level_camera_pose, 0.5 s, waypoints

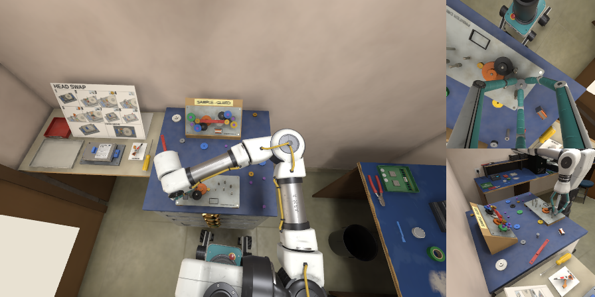R -175 854 243, 0 100 0, -100 0 0, 21, tips 0 -16 199, 15 9 199, -15 9 199. Base. Camera 907, 0 88 47, 100 0 0
R456713311500600500400500500021t500500500i500500500m500500500 B500500500

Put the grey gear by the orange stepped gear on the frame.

R456714311500600500400500500026t500497500i503501500m499501500
